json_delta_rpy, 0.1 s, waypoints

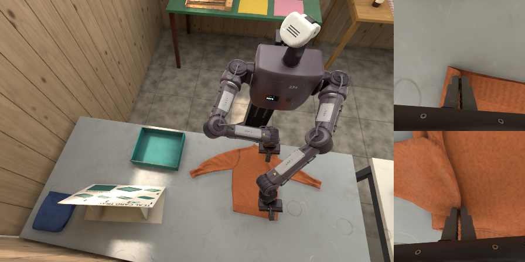R 300 40 25, 0 21 -98, 1 -98 -21, 4. L 629 68 25, 28 34 -90, 6 -94 -34, 3. Base. Camera 840 -258 1231, -46 -11 -88, -18 98 -3

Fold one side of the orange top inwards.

{"right": {"position": {"x": 0.2, "y": -7.5, "z": 1.3}, "grip": 0.20}, "left": {"position": {"x": -0.1, "y": -7.2, "z": 0.9}, "rotation": {"roll": 0.0, "pitch": 0.3, "yaw": 0.1}, "grip": 0.20}, "base": {"forward": 0.4, "left": 0.0, "turn_left": 0.0}}
